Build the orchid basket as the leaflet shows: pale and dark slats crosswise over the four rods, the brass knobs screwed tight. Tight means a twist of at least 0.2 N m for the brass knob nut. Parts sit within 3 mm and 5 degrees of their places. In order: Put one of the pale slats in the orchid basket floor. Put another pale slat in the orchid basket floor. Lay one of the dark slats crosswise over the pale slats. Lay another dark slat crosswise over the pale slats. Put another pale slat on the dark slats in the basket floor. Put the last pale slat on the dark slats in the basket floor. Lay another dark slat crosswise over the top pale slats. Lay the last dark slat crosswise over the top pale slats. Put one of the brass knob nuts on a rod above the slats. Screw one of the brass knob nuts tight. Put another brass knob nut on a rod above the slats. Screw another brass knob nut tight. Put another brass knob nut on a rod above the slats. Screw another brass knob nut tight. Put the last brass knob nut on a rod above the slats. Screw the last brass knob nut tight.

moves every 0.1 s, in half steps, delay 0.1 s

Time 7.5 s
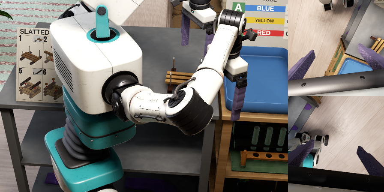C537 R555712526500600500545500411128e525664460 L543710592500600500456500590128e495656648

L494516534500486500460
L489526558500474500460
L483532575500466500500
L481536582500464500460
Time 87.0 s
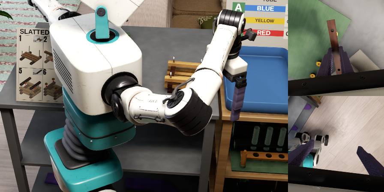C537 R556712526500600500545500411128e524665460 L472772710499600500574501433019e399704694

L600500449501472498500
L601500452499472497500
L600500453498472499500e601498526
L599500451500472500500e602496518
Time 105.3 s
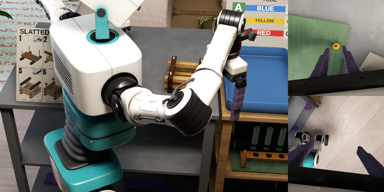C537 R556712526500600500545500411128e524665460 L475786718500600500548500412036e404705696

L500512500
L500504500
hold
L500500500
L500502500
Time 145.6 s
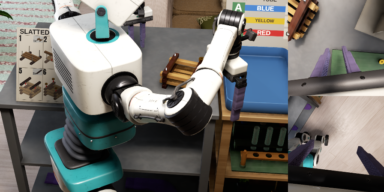C537 R556712526500600500545500411128e524664460 L491770702501600500410501457036e418704702

L394502517497448501500
L394502517497448501500e407500451
L396500517499448502500e413504447
L396500517499448502500e419504441
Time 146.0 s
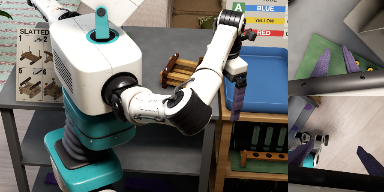C537 R556712526500600500545500411128e524665460 L465771707501600500438501422036e392704689

L396500517499448502500e424500434
L395500515499448502500e430498430
L398504516499448502500e441500434
L421532514499448502500e457500448
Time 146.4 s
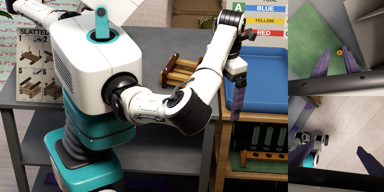C537 R556712526500600500545500411128e524664460 L445771710501600500468500405036e379704678

L448560509501450503500e477500470
L475570506501458503500e491500490
L493566502500466500500e501502504
L500548500500478500500e502500507
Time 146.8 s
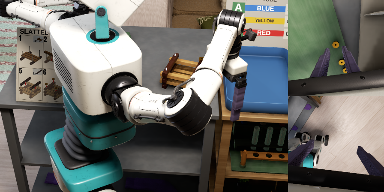C537 R556712526500600500545500411128e524665460 L436785711500600500506500400036e374704670

L500528500502490501500e502500505
L500514500e499500502
Le498500499
hold
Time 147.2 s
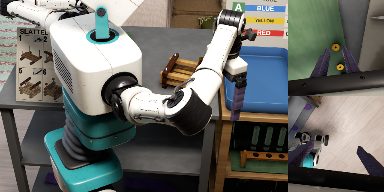C537 R556712526500600500545500411128e524665460 L435789711500600500510500401036e374704671

hold
L500510500
L502520501
L502532501
L500538500
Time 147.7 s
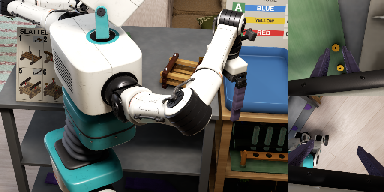C537 R556712526500600500545500411128e524665460 L436791711500600500510500401036e375704672

L500530500
L500518500
L500508500
hold
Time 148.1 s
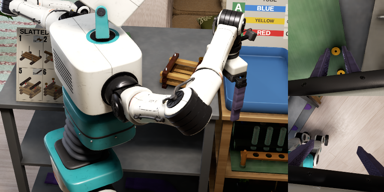C537 R556712526500600500545500411128e524665460 L436797711500600500510500401036e376704673

hold
L500500500498498499464
Le499508496
L500500500500500500500
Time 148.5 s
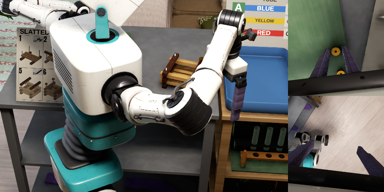C537 R556712526500600500545500411128e524665460 L436797711500600500511500401036e376704674

hold
hold
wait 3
L500482500
L500462500
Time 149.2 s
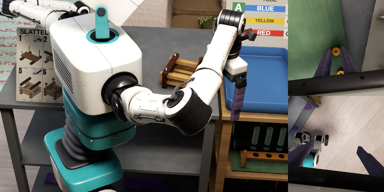C537 R556712526500600500545500411128e524664460 L436797711500600500511500401025e376705673

L500432500
L500406500e488500485
L500392500e490502488
L505392498500498500500e497500497
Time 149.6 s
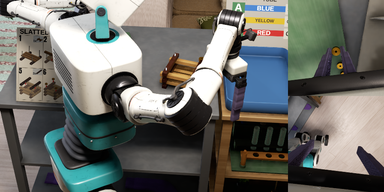C537 R556712526500600500545500411128e524664460 L436780711500600500511500401025e373704669

L525404490500486500500e509498516
L550424480497472501500
L577454469497460501500
L597480461500452500500
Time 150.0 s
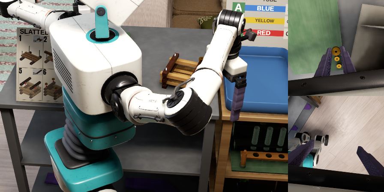C537 R556713526500600500545500411128e524664460 L441763709501600500521500402025e375704673

L603496457500448500500
L603500457498448499500
L605500457499448497500
L605500457501446498500
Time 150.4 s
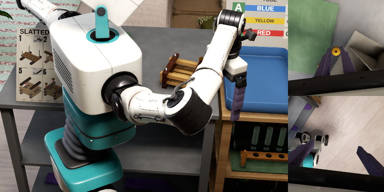C537 R556712526500600500545500411128e524664460 L462760700500600500555500417025e389702687

L603500457500446500500
L603500457500448500500
L602500459501448498500
L602498459501446498500
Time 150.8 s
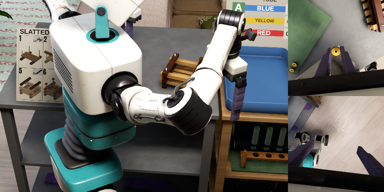C537 R556712526500600500545500411128e524664460 L485760691499600500583501444025e412703700

L603498457499446497500e614500520
L603500457499448497500e613496511
L603500457501448498500e614498501
L603500457501448498500e613500492
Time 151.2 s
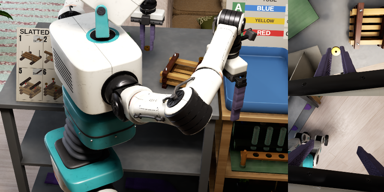C537 R556712526500600500545500411128e524664460 L508760682499600500598501481025e437704704

L604500459501448498500e611498483
L602500459501448498500e605498475
Re499500502 L603500457501448498500e602494467
L602502459501448498500
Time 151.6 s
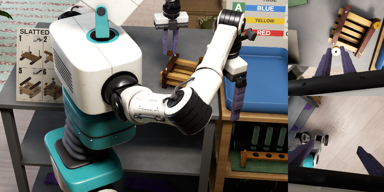C537 R556712526500600500545500411128e524664460 L530760672499600500598501520025e462704700

L595514462501448498500
L580530467501450498500
L547552481501456498500
L517564495501464498500
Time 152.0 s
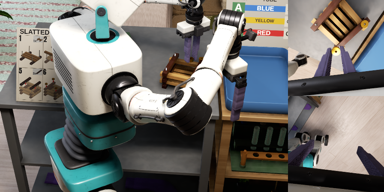C537 R556712526500600500545500411128e524664460 L550764664499600500583501556025e482704691

L499554502499476497500
L499534504499488497500
L499516502
hold
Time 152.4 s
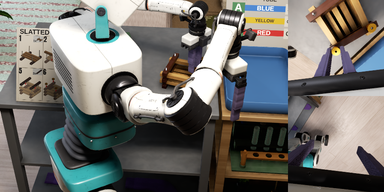C537 R556712526500600500545500411128e524664460 L553775663500600500571500571025e483709690

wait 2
L500502500
L503504499
L503508499
L500510500
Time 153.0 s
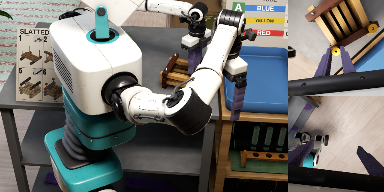C537 R556712526500600500545500411128e524664460 L553776663500600500571500571025e483710690

L500510500
L500508500
L500508500
L500510500
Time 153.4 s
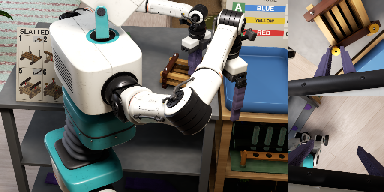C537 R556712526500600500545500411128e524664460 L553778663500600500571500571025e483711690

hold
L500506500
hold
hold
L500506500500544500500
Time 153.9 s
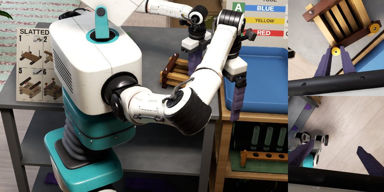C537 R556712526500600500545500411128e524664460 L553778663500600500571500571025e483711690

L500506500500588500500
L500506500500606500500
L500506500500608500500
L500506500500608500500
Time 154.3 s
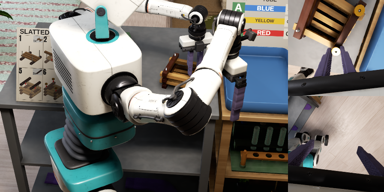C537 R556712526500600500545500411128e524664460 L553779663500600500599500517025e483711690

L500506500500608500500
L500506500500608500500
L500506500500608500500
L500506500500608500500
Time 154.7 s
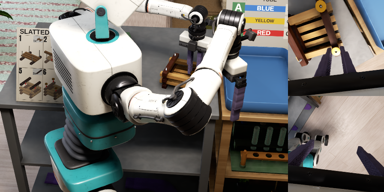C537 R556712526500600500545500411128e524664460 L553779663500600500581500441025e483710690

L500506500500608500500
L500506500500610500500
L500506500500610500500
L500506500500608500500e497494501
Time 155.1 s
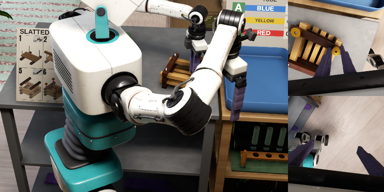C537 R556712526500600500545500411128e524664460 L553779663500600500513500401025e483710690

L500506500500608500500
L500506500500608500500
L500506500500608500500
L500506500500608500500
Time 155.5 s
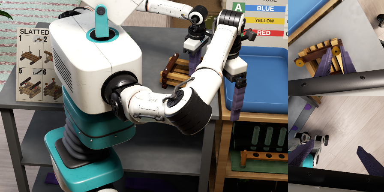C537 R556712526500600500545500411128e524664460 L553779663500600500438500422025e483709690

L500506500500608500500
L500506500500608500500
L500506500500608500500
L500506500500608500500
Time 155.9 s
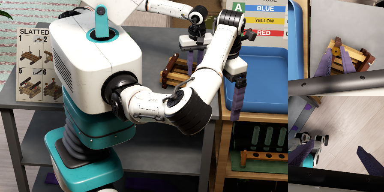C537 R556712526500600500545500411128e524664460 L553779663500600500400500491025e483708690

L500506500500608500500
L500506500500608500500
L500506500500608500500
L500506500500608500500
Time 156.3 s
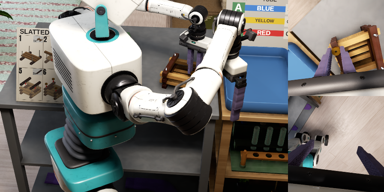C537 R556712526500600500545500411128e524664460 L553779663500600500424500565025e483708690

L500506500500608500500
L500506500500608500500
L500506500500602500510
L500506500500564500508
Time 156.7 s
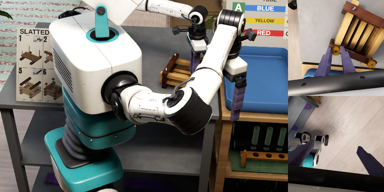C537 R556712526500600500545500411128e524664460 L553779663500600500494500600025e483708690

L500506500500524500500
hold
hold
hold
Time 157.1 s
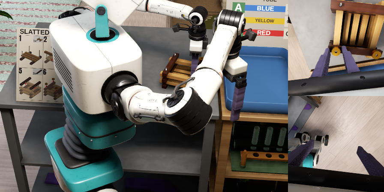C537 R556712526500600500545500411128e524664460 L553780663500600500513500599033e483708690

L500498500500492500500
L500500500500456500500
L500500500500418500500
L498500499500400500500e499496502
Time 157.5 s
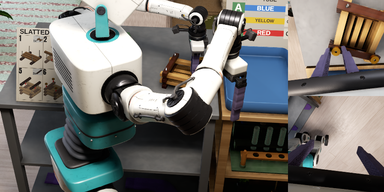C537 R556712526500600500545500411128e524664460 L553779663500600500490500600033e483708690

L500498500500394500500
L500498500500394500500
L500498500498396499500
L500500500498396499500
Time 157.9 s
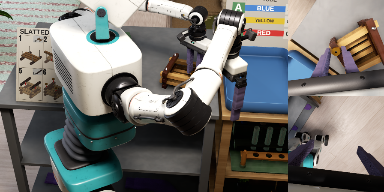C537 R556712526500600500545500411128e524665461 L553779663500600500423500564033e483708690

L500500500500394500500
L500502500500394500500
L500500500500396500500
L500500500500396500500
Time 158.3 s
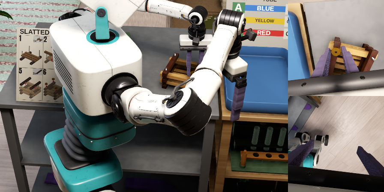C537 R556712526500600500545500411128e524665461 L553779663500600500401500490033e483709690

L500500500500396500500
L500500500500396500500
L500498500500394500500e500494500
L500500500500394500500
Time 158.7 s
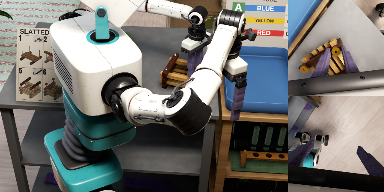C537 R556712526500600500545500411128e524665461 L553779663500600500437500422033e483709690

L500500500500396500500
L500500500500396500500
L500498500500394500500
L500500500500394500500
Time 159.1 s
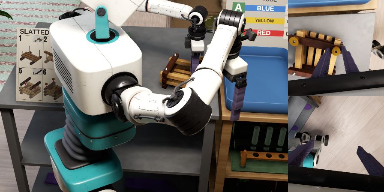C537 R556712526500600500545500411128e524664460 L553779663500600500521500402033e483709690

L500500500500396500500
L500500500500396500500
L500500500500396500500
L500500500500394500500
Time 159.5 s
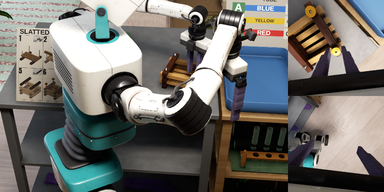C537 R556712526500600500545500411128e524664460 L553779663500600500578500438033e483710690

L500500500500394500500
L500500500500396500500
L500500500500404500500e503498499
L500500500500438500500
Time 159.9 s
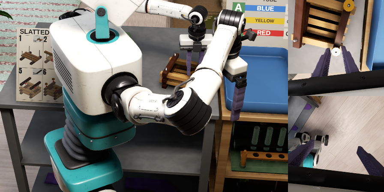C537 R556712526500600500545500411128e524664460 L553779663500600500599500512033e483711690

hold
hold
L500500500500500500467
hold
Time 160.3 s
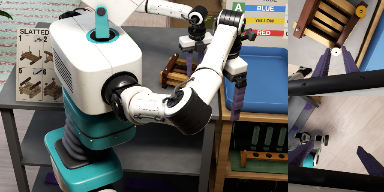C537 R556712526500600500545500411128e524664460 L553779663500600500596500530033e482711690

hold
hold
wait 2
L500500500500546500500
L500500500502590501500
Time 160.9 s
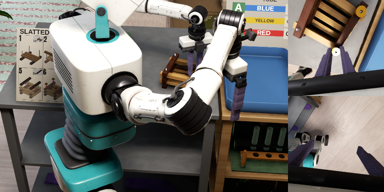C537 R556712526500600500545500411128e524664460 L553779663500600500595500530023e482711690

L500500500502604501500
L500500500500604500500
L500500500500604500500
L500500500500604500500
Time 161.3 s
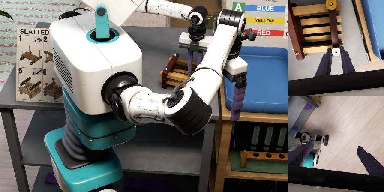C537 R556712526500600500545500411128e524664460 L553779663500600500591500459023e483710690

L500500500500606500500
L500500500500606500500
L500500500500606500500
L500500500500606500500
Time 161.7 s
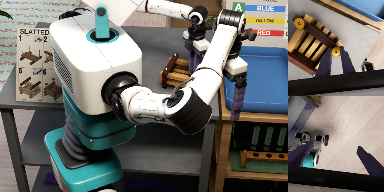C537 R556712526500600500545500411128e524664460 L553779663500600500535500406023e483710690

L500500500500604500500
L500500500500604500500
L500500500500606500500
L500500500500606500500e497492501
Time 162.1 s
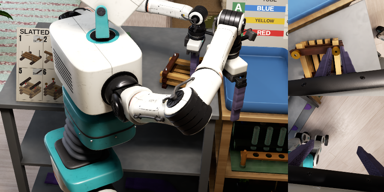C537 R556712526500600500545500411128e524664460 L553779663500600500449500414023e483710690

L500500500500606500500
L500500500500604500500
L500500500500604500500
L500500500500606500500
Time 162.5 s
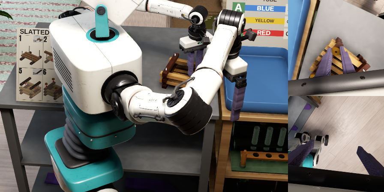C537 R556712526500600500545500411128e524664460 L553779663500600500406500466023e483708690

L500500500500606500500
L500500500500606500500
L500500500500604500500
L500500500500604500500
